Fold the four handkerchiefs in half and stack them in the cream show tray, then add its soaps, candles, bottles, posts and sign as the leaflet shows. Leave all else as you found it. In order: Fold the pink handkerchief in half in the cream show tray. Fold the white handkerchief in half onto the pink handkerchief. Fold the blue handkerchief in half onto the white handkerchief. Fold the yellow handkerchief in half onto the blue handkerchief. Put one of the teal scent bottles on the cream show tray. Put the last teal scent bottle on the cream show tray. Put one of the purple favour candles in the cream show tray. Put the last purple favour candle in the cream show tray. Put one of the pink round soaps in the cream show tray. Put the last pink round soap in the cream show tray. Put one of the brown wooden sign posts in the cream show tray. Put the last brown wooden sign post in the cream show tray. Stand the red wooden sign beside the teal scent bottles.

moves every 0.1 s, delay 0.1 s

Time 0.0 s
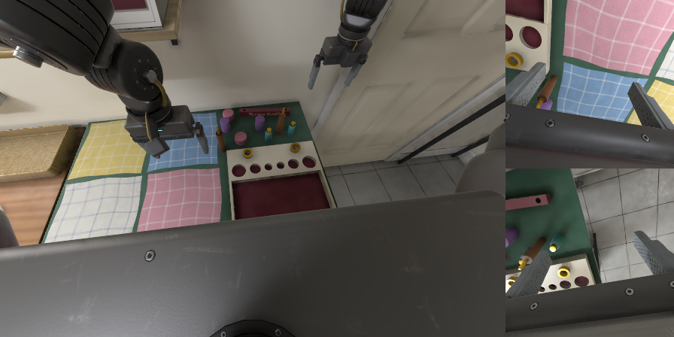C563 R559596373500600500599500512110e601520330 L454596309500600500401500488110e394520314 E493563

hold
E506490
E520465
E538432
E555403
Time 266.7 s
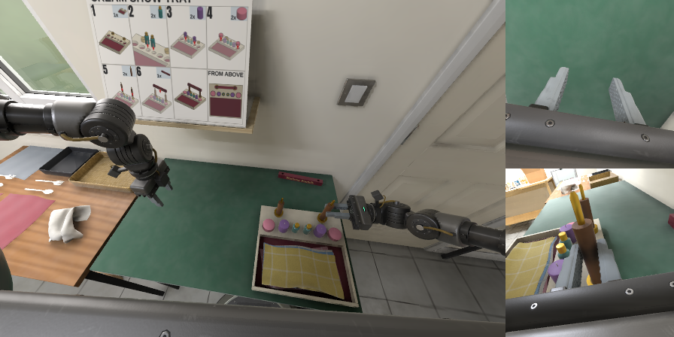C549 R565645327402515515516499599021e649584269 L423630331500600500515500599055e371538310 E503549

hold
R500500500
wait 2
R500503500
R500505500
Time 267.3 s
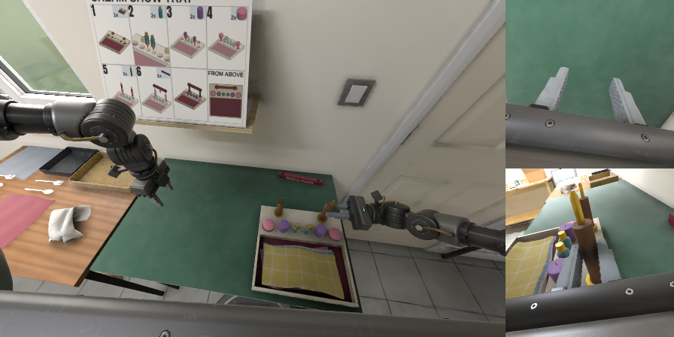C549 R565645327402516515516500599021e648584270 L423630331500600500515500599055e371538310 E503549

R500507500
R500508500
R500508500
R500507500
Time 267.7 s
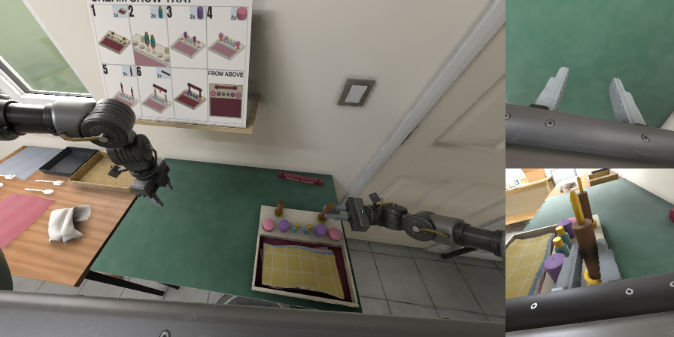C549 R565648327402515515516499599021e647586270 L423630331500600500515500599055e371538310 E503549

R500507500
R500506500
R500505500
R500506500
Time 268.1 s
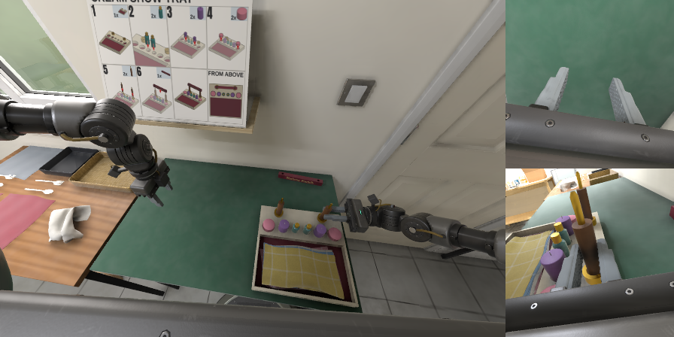C549 R565651328402515515515499599021e647588271 L423630331500600500515500599055e371538311 E503549

R500506500
hold
hold
hold
R501506500500500499490
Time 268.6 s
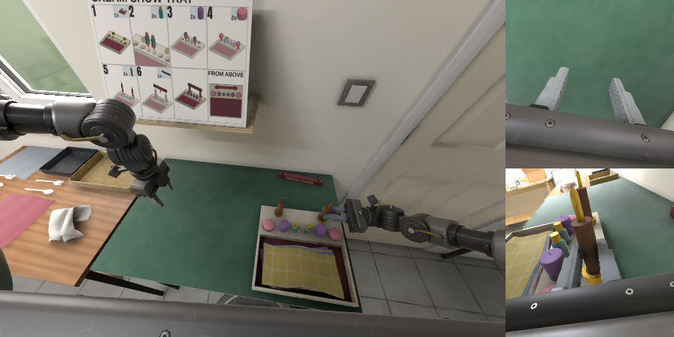C549 R565651328402514515515499599021e646589271 L423630331500600500515500599055e371538311 E503549

R501507500
R501507500
R501508500
hold
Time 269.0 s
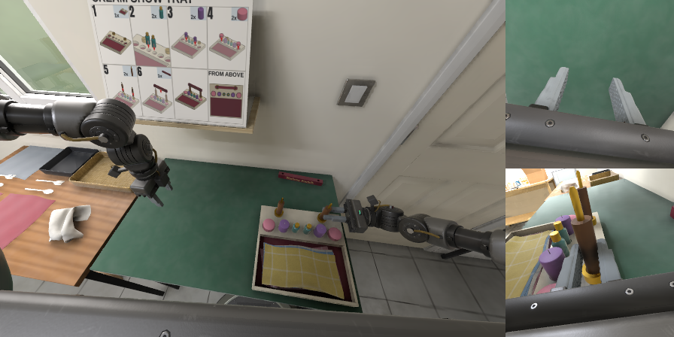C549 R565652328402513515515498599021e646589272 L423630331500600500515500599055e371538311 E503549

R501508500
hold
hold
R501505500
R501502500
